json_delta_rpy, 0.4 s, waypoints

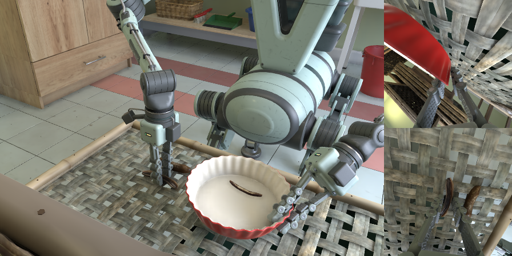R 540 -134 374, 0 0 -100, -100 3 0, 24. L 583 174 424, 76 -41 -51, -8 72 -69, 15. Camera 1060 247 896, -74 -43 -52, -51 86 2

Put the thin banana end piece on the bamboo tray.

{"right": {"position": {"x": -1.7, "y": 41.0, "z": 95.4}, "rotation": {"roll": 0.0, "pitch": -0.1, "yaw": 0.0}}, "left": {"position": {"x": -0.5, "y": -0.3, "z": 2.3}, "rotation": {"roll": -1.4, "pitch": 0.0, "yaw": 0.0}, "grip": 0.00}}
